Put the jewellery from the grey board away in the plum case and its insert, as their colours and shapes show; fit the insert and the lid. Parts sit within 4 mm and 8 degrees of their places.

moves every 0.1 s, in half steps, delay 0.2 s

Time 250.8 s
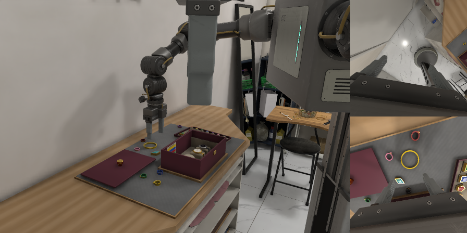C518 R479622539501600500551500586073e519519569 L508517326500600500504500600110e571436322

hold
hold
hold
hold
hold
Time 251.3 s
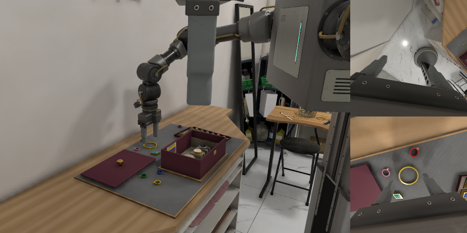C518 R476627542500600500551500586073e519521567 L508517326500600500504500600110e571436322

R500506500
R500514500e497502493
R501526497
R499532498
R500530500
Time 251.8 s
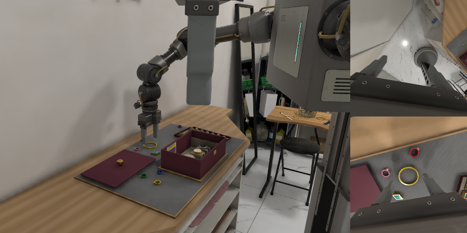C518 R476628542500600500551500586073e518522567 L508517326500600500504500600110e571436322

R498520501
hold
hold
hold
hold
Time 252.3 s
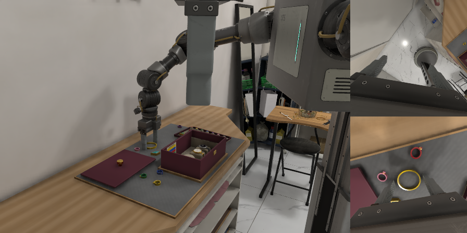C518 R476634542500600500551500586073e518525564 L508517326500600500504500600110e571436322

R500500500
R500500500500500500460
R500500500500500500460
R502500499500500500460
R502500499500500500460
R500500500500500500490
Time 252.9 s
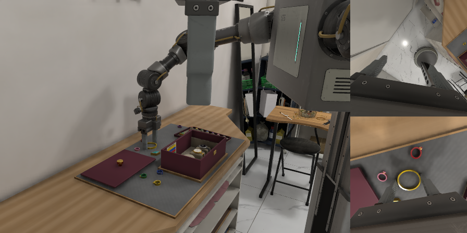C518 R476634542500600500551500586058e518525564 L508517326500600500504500600110e571436322

R500500500500500500490
R500496500500500500490
R501488502
R503466497
R510438488
R528412468
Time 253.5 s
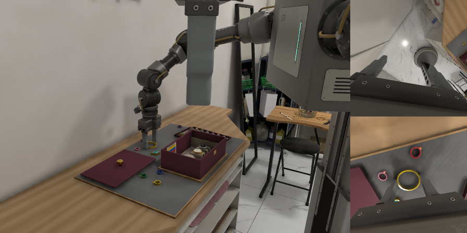C518 R476633542500600500551500586057e518525565 L508517326500600500504500600110e571436322

R552400439
R572406415
R587422398e492460497
R593450391e479478474
R594476389e469498454
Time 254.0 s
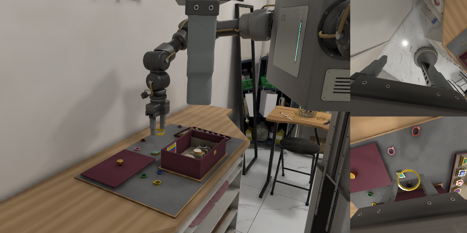C518 R487611529499600500551500586057e520513571 L508517326500600500504500600110e571436322

R593502391e462518435
R590522395499498498500e460532423
R576542413e466544423
R557562435
R533564464
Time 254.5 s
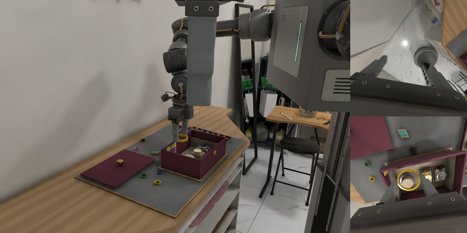C518 R512610500500600500550500586057e511515555 L508517326500600500504500600110e571436322

R514548486
R503524497
R500510500
hold
hold
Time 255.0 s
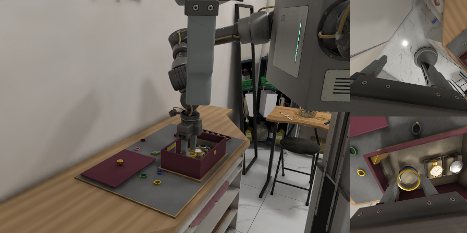C518 R516620496500600500550500586057e510524550 L508517326500600500504500600110e571436322

hold
hold
hold
R501512502
R500524500
R500526500
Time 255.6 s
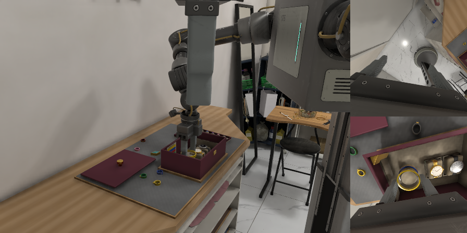C518 R516621496500600500550500586057e510524550 L508517326500600500504500600110e571436322

R500516500
R498510501
R500510500
R500508500
hold
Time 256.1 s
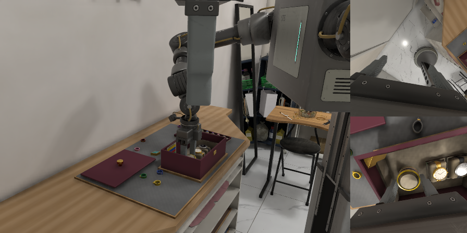C518 R516626496500600500550500586057e511528549 L508517326500600500504500600110e571436322

R500502500
hold
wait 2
R500500500500500500510
hold
hold
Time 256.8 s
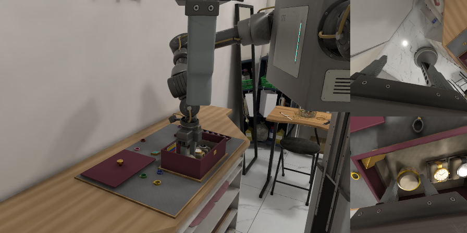C518 R516627496500600500550500586057e511529549 L508517326500600500504500600110e571436322

hold
R500496500
R501488502
R496468506500498500500
R485444512500496500500
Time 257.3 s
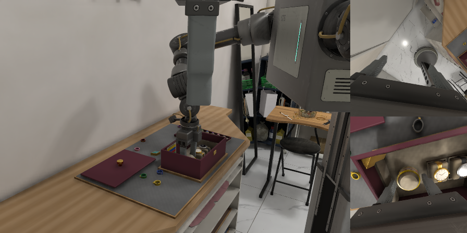C518 R516626495500600500550500586067e511529549 L508517326500600500504500600110e571436322

R465426526500492500500
R439420549500484500500
R417436568500480500500
R403468582500476500500e519450549
R401512583500476500500
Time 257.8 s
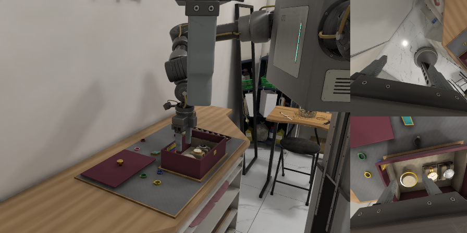C518 R509612501500600500545500589067e511517555 L508517326500600500504500600110e571436322

R404550580500476500500
R426576563500480500500
R451584540501486502500
R476572520
R492546507
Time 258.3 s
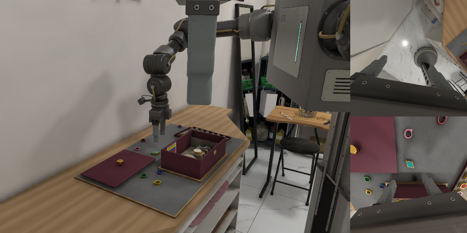C518 R486616520501600500527500596067e515515563 L508517326500600500504500600110e571436322

R500522500
hold
hold
hold
hold
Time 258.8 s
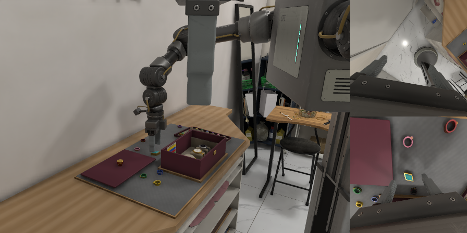C518 R483627523500600500524500597067e515521561 L508517326500600500504500600110e571436322

hold
R500500500500500500468
hold
hold
hold
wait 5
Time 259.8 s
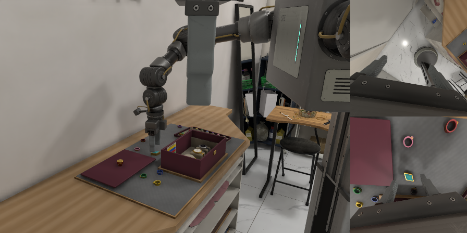C518 R483627522500600500524500597053e515521561 L508517326500600500504500600110e571436322

hold
R500502500
R500508500500498500500
R500516500
R500526500500498500500
R498528501
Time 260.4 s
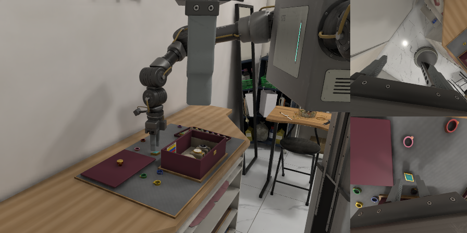C518 R483628522500600500523500597035e515522560 L508517326500600500504500600110e571436322

R498522501
R500514500
hold
hold
hold
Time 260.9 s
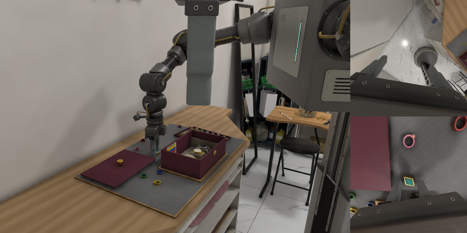C518 R483633522500600500523500597035e515526558 L508517326500600500504500600110e571436322

R500498500500500500464
hold
hold
hold
R500496500
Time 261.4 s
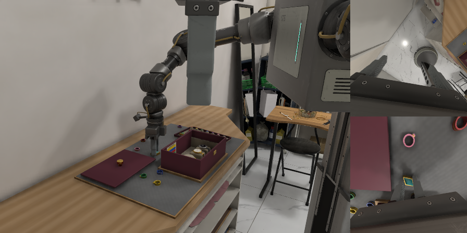C518 R483633522500600500523500597021e515526558 L508517326500600500504500600110e571436322

R500488500
R503468501
R510440505500498500500
R530414512500492500500e513438544
R561398524499484498500e527422565
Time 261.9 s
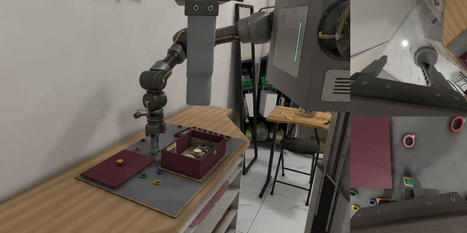C518 R483627523500600500522500598021e515522561 L508517326500600500504500600110e571436322

R595394536499474498500e543420578
R620394544501468497500
R634412549501464497500
R638438552499464498500
R638484552499464498500
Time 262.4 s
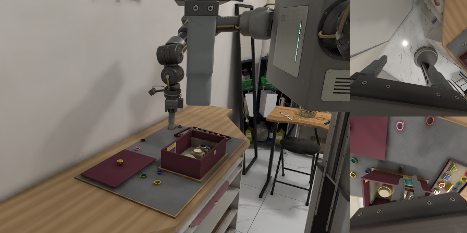C518 R503604530499600500504500600021e523506576 L508517326500600500504500600110e571436322

R635530551501464497500
R632570548501466497500e576554554
R616594541499468498500e575566544
R592602533500476500500e565570531
R555596522500486500500e544564513
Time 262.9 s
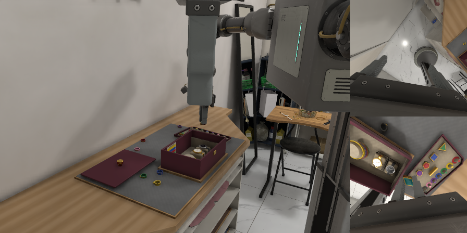C518 R539610543500600500471500596021e546511596 L508517326500600500504500600110e571436322

R526574512500494500500e522546502
R508546503e509526501
R502520499
R499506498
hold
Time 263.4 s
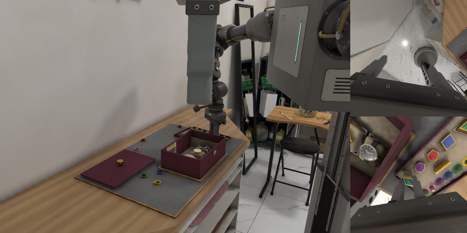C518 R546627546500600500464500593021e552522598 L508517326500600500504500600110e571436322

R500500500
hold
hold
hold
R500510500
R503520501
